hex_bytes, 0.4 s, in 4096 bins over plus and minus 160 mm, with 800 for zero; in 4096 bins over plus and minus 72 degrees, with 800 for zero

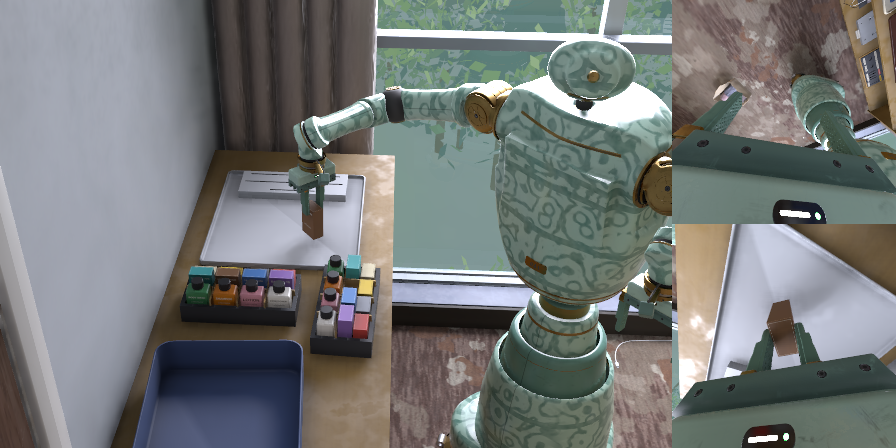R -60 1239 1859, 0 100 0, -83 0 -56, 30. L 590 1135 1247, 0 100 0, -66 0 76, 110. Base. Camera 1352, 0 57 82, 100 0 0

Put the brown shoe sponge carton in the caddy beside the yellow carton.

8AB8264588017FE80DC0D800800800800800800000800800800
